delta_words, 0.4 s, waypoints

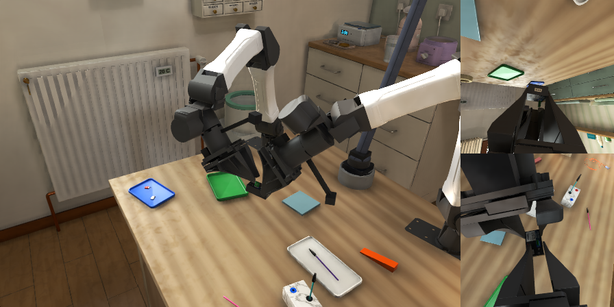R 54 469 692, 48 77 -43, -47 -18 -86, 22. L 90 502 676, -68 69 24, -49 -18 -85, 34. Camera 617, 0 51 86, 100 0 0

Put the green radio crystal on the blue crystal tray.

R right 6 down 9 near 6 tipaway 0 L close 10
